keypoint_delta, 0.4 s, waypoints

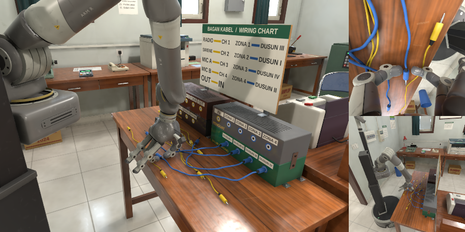R -49 489 777, -14 99 7, -80 -7 -60, 19, tips 0 -22 157, 30 124 157, 0 20 160, -30 125 157. Base. Camera 494, 0 37 93, 100 0 0

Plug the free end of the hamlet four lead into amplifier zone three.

R500501500492499494507500506t500504501i500500501m500495500r500500500 B500500500
